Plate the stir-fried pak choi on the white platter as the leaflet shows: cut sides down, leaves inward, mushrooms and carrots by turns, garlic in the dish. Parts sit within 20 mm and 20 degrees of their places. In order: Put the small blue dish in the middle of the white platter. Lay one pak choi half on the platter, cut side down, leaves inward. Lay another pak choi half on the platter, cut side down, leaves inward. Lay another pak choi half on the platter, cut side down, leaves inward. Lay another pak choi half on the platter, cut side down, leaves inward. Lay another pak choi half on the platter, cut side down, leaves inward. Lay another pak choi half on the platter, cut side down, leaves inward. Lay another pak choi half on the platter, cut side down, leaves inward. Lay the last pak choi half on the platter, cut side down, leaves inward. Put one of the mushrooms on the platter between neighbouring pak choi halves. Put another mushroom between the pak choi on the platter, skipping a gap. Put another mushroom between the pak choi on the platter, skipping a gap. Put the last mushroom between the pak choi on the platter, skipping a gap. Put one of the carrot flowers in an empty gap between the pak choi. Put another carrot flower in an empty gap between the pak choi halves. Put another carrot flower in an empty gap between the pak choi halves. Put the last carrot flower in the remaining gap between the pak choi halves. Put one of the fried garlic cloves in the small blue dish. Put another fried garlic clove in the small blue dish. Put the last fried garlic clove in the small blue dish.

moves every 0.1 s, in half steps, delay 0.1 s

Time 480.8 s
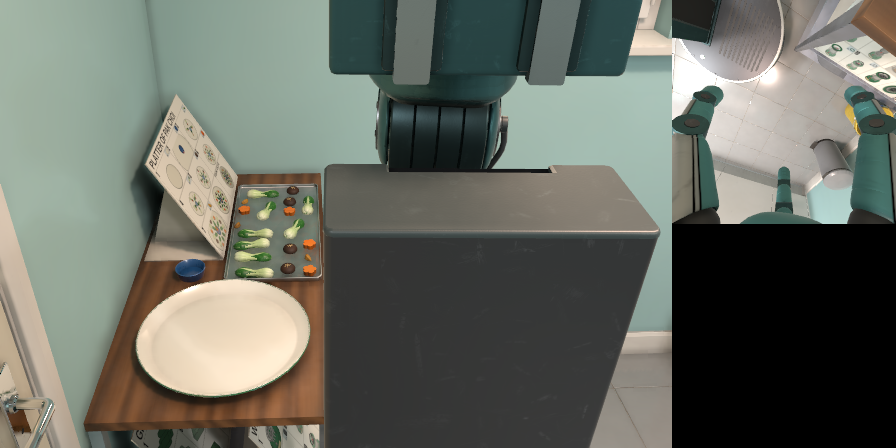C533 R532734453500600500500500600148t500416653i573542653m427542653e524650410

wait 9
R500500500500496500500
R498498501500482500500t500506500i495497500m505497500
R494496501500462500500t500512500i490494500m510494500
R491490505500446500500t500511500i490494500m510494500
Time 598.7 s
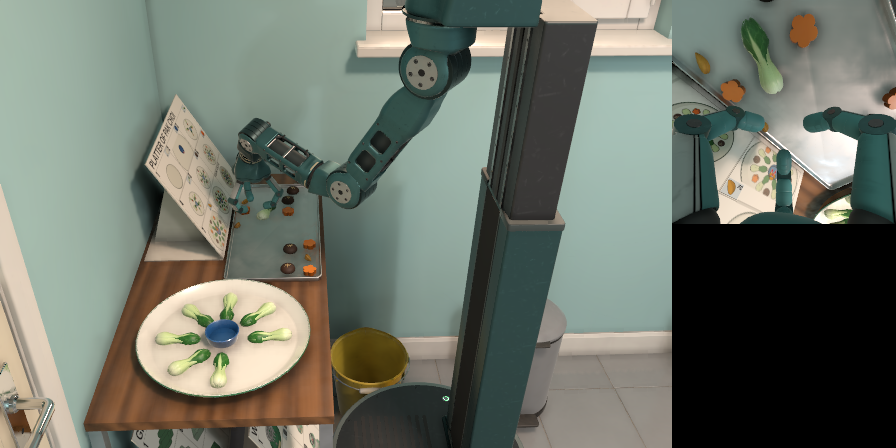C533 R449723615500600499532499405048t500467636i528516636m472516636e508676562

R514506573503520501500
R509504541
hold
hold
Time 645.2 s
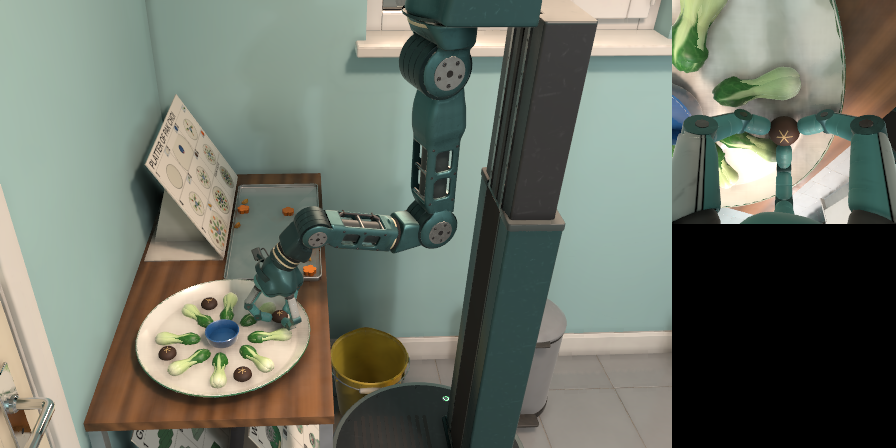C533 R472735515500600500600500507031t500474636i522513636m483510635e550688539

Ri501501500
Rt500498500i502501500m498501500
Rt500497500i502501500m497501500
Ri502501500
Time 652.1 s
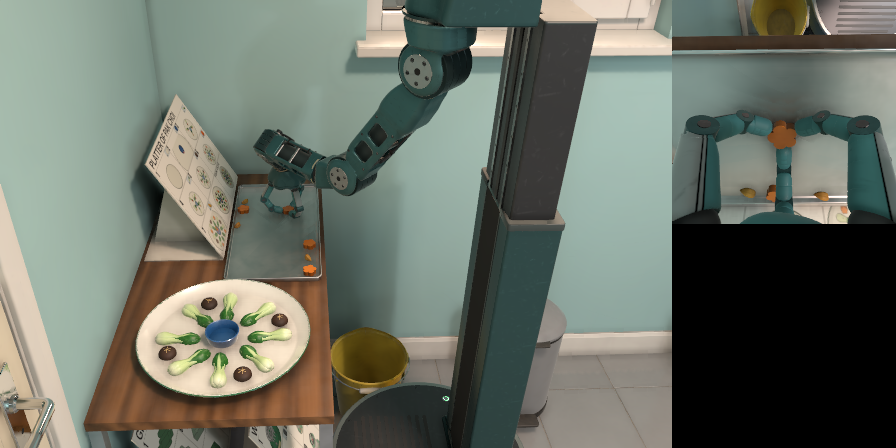C533 R469737629500600500453500412029t500476636i519511636m481511636e510674569

R500438500
R500438500
R500460500
R500486500i500499500
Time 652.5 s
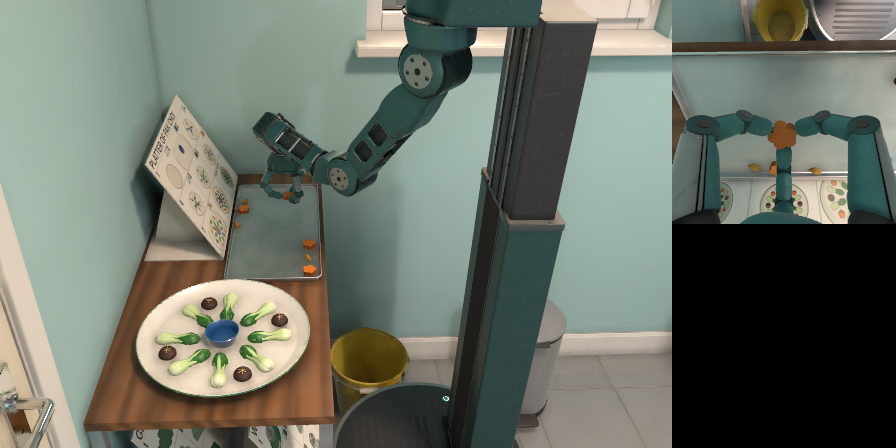C533 R469724629500600500453500412029t500476636i519511636m481511636e510674569

R500498500i500499500
Ri500499500m500499500
R500500496i499499500m500499500
R496500472500492500500m500499500
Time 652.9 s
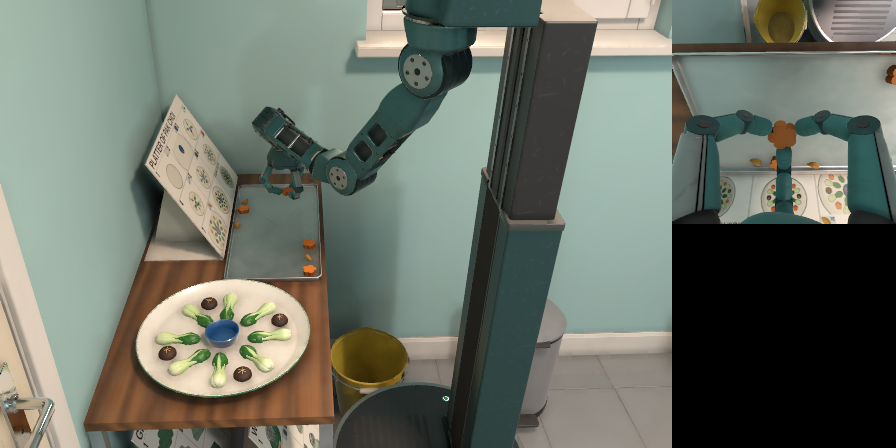C533 R469723629500600500453500412029t500476636i520511636m481511636e509674569

R490500446500484500500t500502499i499498499m501498499
R486500418500478500500t500502500i499498499m501498499
R483500401500472500500i499498499m501498499
R483500397500468500500i499498499m501498499
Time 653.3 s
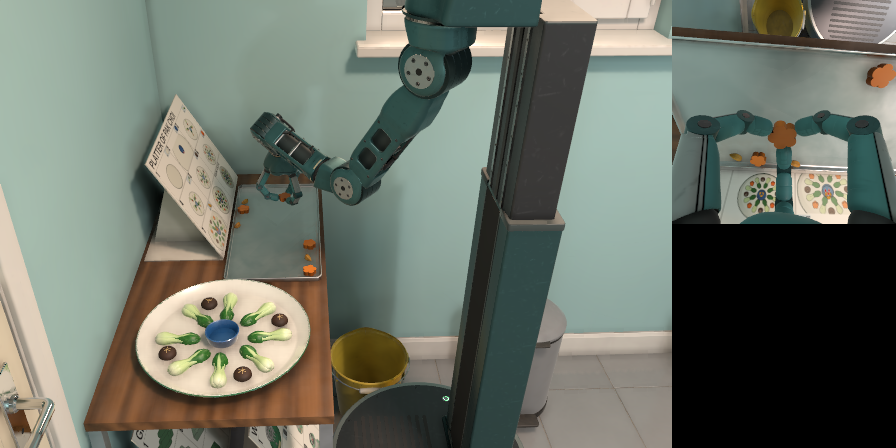C533 R467722618500600500462500408028t500477636i519511636m481511636e512678562

R483500397500468500500i499498499m501498499
R483500397498466501500i499498499m501498499
R483502397497464499500t500501499i499498499m501498499
R483502397497462499500i499498499m501498499
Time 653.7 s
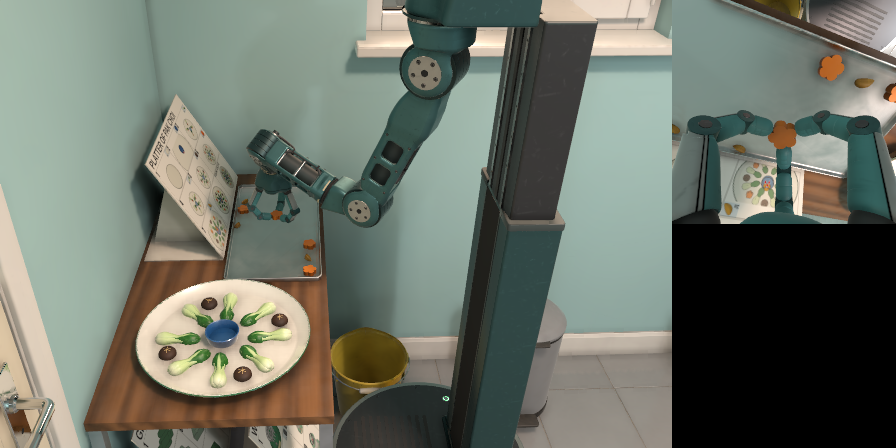C533 R464722596500600501485501401028t500477636i519511636m481511636e519683550

R483500397498462501500i499498499m501498499
R481500398498462501500i499498499m501498499
R481500398498460501500i499498500m501498500
R483500397498458501500
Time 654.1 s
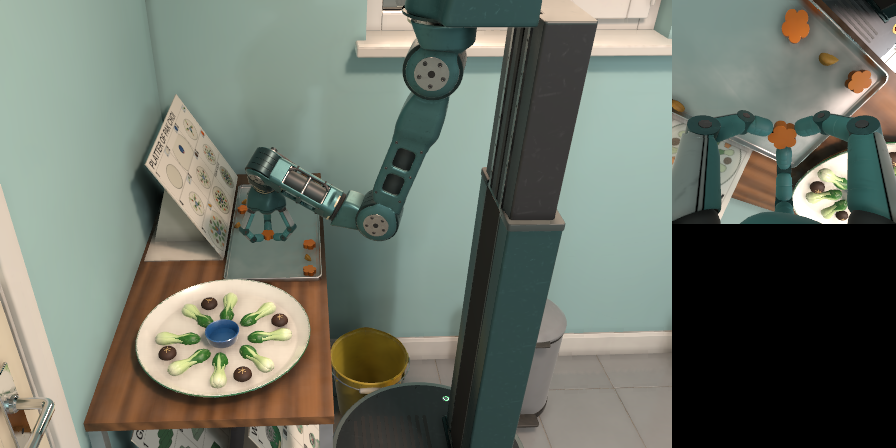C533 R460722573500600501514501401028t500477636i519511636m481511636e524685542

R483500397500458500500
R481502398499458498500
R481504398497458499500i499498499m501498499
R482516400498460501500
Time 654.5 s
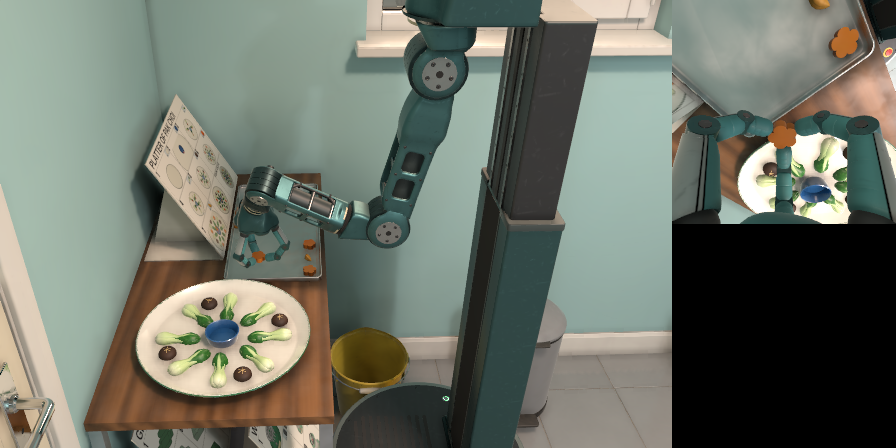C533 R457723551500600501544501410028t500477636i519511637m481511636e527686537

R485530409498464501500
R490546441497476499500
R494554473497490499500
R498548492498498501500
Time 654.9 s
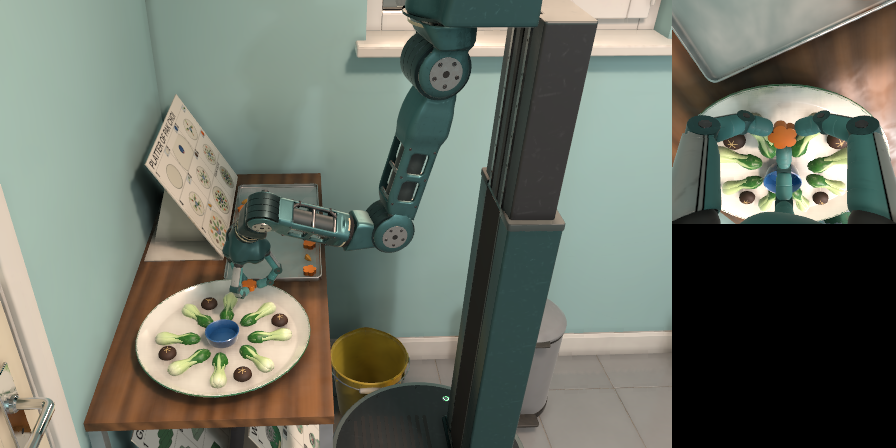C533 R454729532500600501566500425028t500477636i519511636m481511636e528686533

R500534500
R501520502
R501510502t500501500i499499499m501498499
R500504500i500499500m500499500
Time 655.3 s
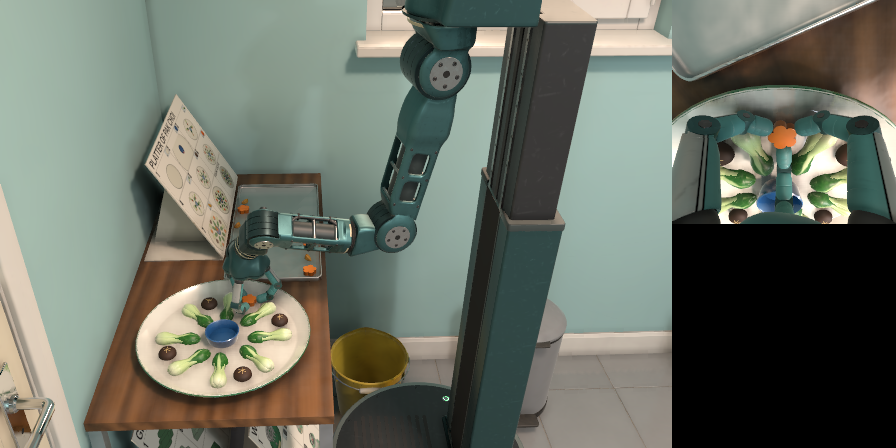C533 R453737531500600500566500425028t500477636i519511636m481511636e529686533

Rt500499500i501500500m499500500
Rt500498500i501501500m499501500
Rt500497500i502501500m498501500
Rt500497500i503502500m497502500
hold
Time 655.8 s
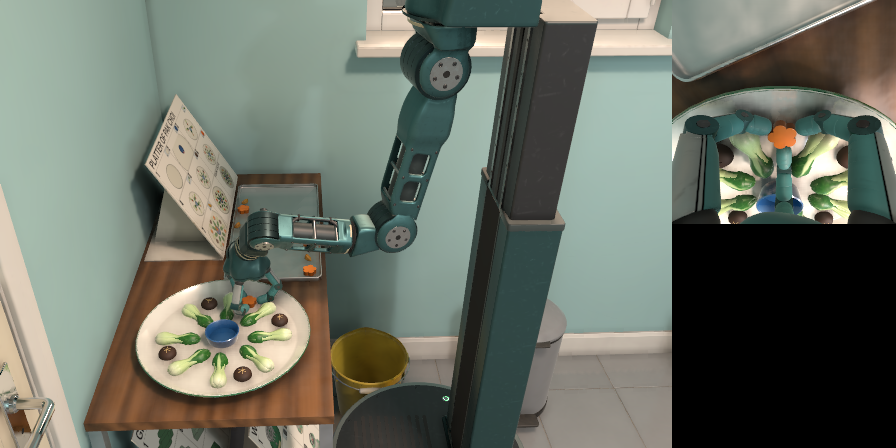C533 R453737531500600500566500425031t500475636i520512636m480512636e529686533

hold
hold
hold
R500484500
R501466502
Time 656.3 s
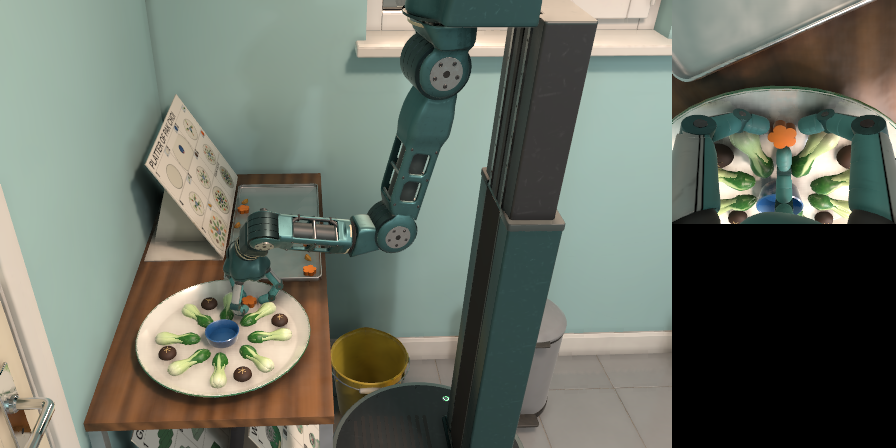C533 R453737531500600500566500425036t500473636i523513636m477513636e529686533

R507446512500504500500
R515436526500512500500t500501500
R528448553500526500500
R542470577500538500500
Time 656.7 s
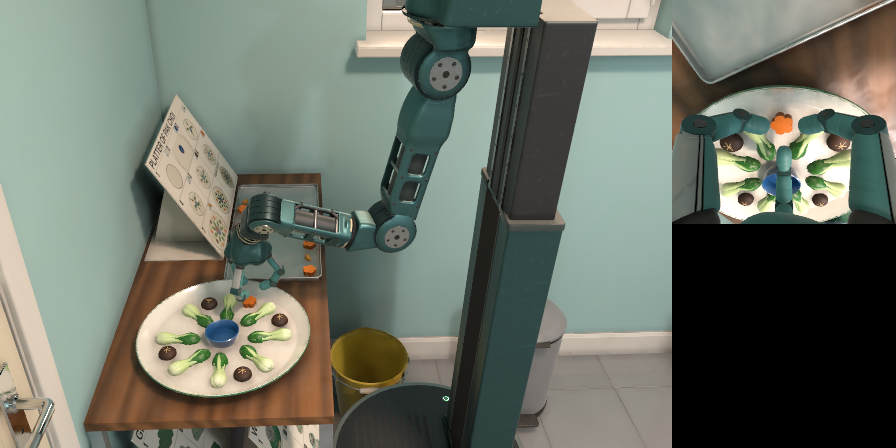C533 R455727534499600500563500423036t500473636i523513637m477513637e529686534

R548488588499546498500
R549496590501548497500
R549500590502550499500
R549502590502550499500
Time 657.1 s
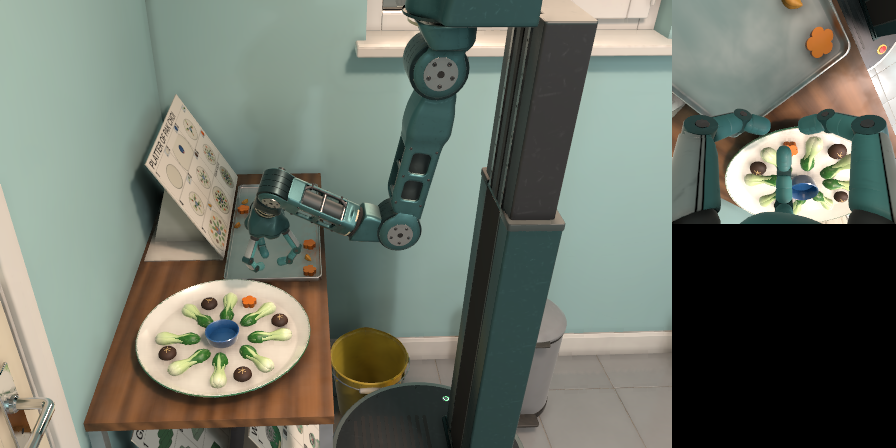C533 R465722552500600499536500407036t500474636i523513637m477513637e533687537

R550502591502552499500
R550502591502554499500
R549506590502552499500
R546508589502550499500
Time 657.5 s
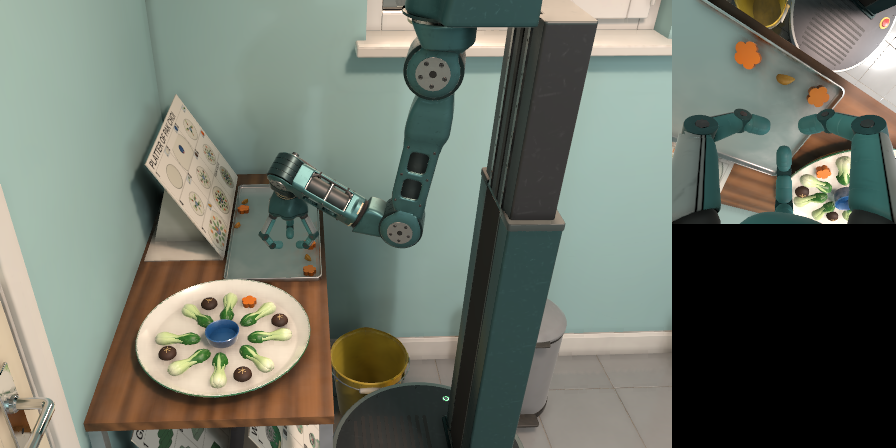C533 R475723572499600499497499400036t500474636i523513637m477513637e535687540

R541508576502544499500
R532506560502534499500
R517504534502520499500
hold
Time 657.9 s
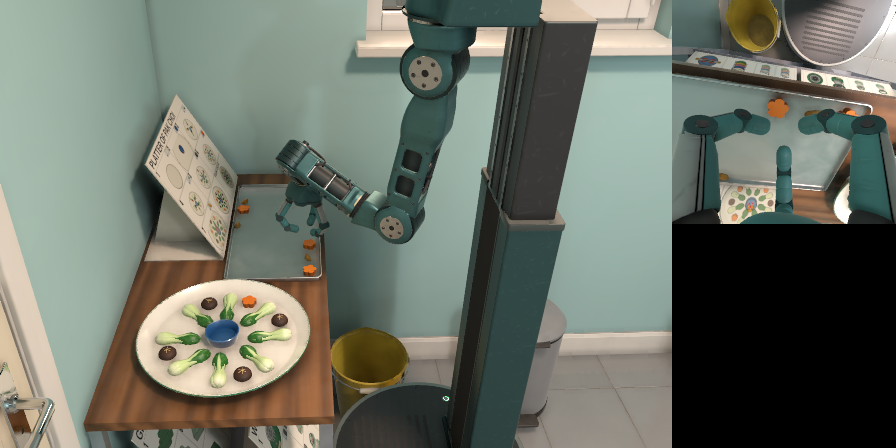C533 R484724588499600499466499406036t500474636i523513637m477513637e534687543

hold
hold
hold
R498528501500502500500
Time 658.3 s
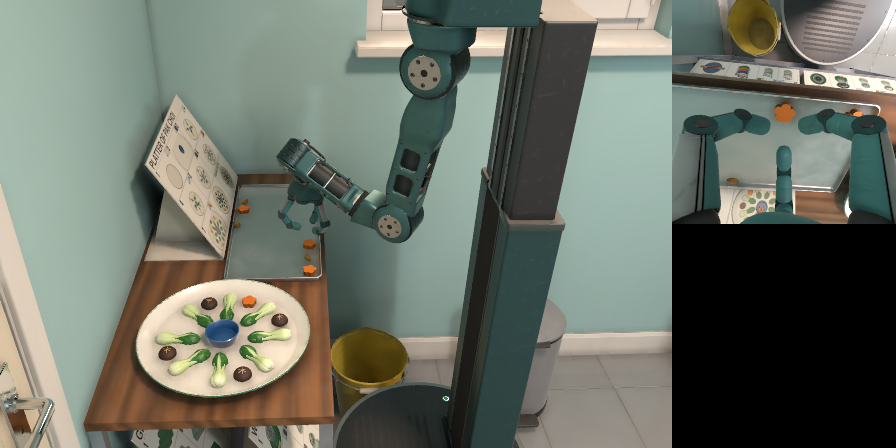C533 R485724589500600500463500407036t500474636i523513637m477513637e534687543

R498552501500504500500
R499552498
R499540498
R500526500
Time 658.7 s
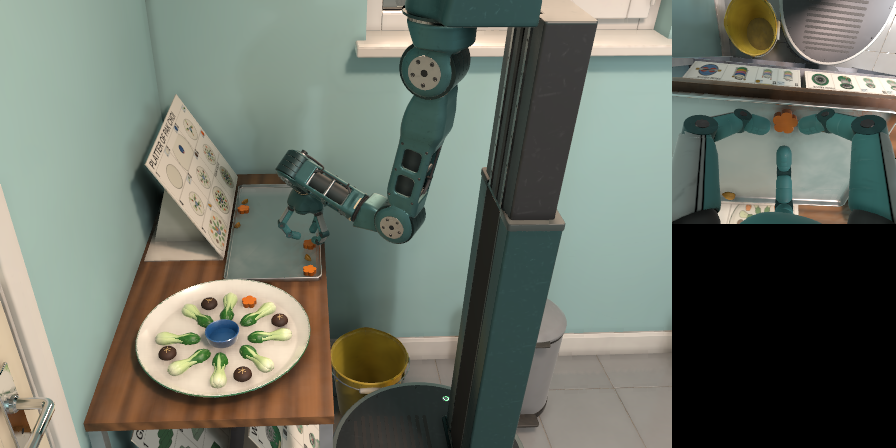C533 R484733589500600500461500408036t500474636i523513637m477513637e535687543

R500514500
R497508502
R492508502
R488508502
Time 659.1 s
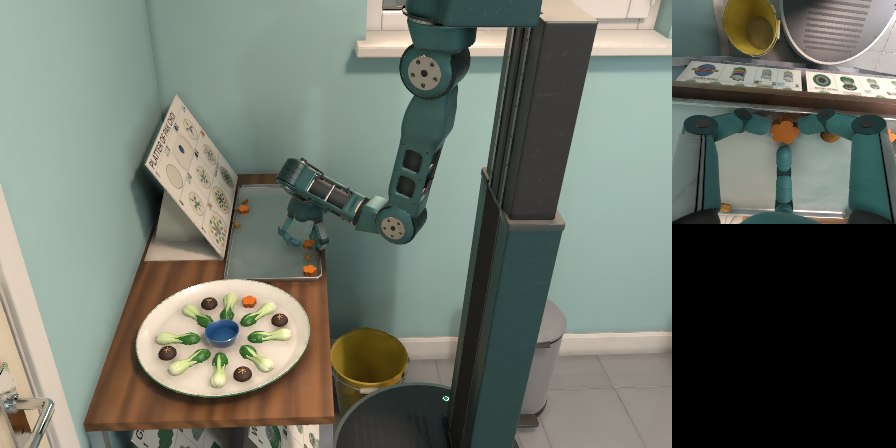C533 R484737589500600500461500408036t500474636i523513637m477513637e535687542

R488508502
R492506502
R497502502
Rt500499500
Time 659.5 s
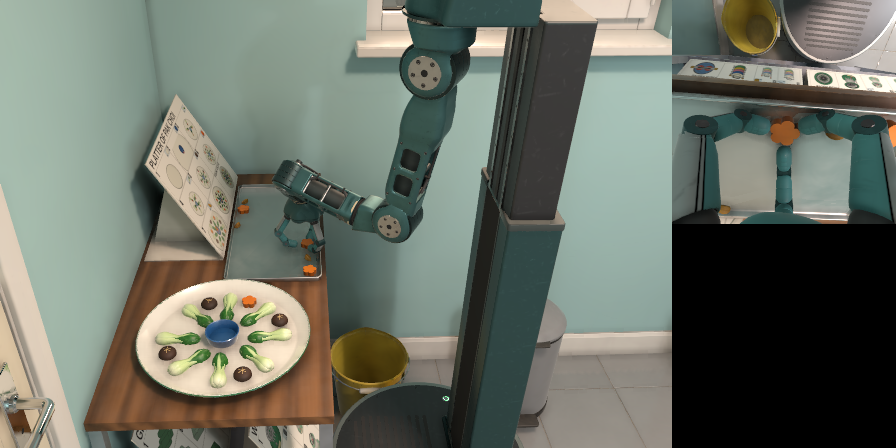C533 R482738590500600500461500408036t500474636i523513636m477513636e533687543

Rt500502500i498499500m502499500
Rt500504500i496498500m504498500
hold
Rt500504500i496498500m504498500
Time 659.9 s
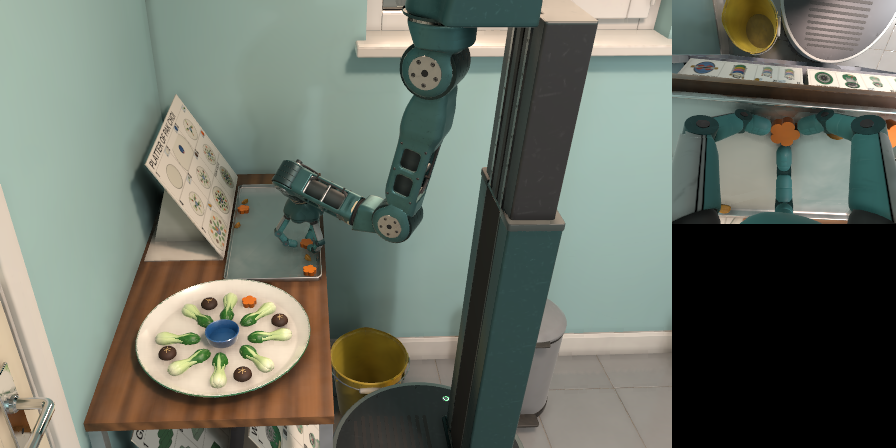C533 R482738590500600500461500408033t500476636i522513636m479512636e533687543

Rt500498500i500500501m504498500
Rt500499500i499499500m501500500
Rt500500499i498499499m501499499
hold
R500500500
R500494500
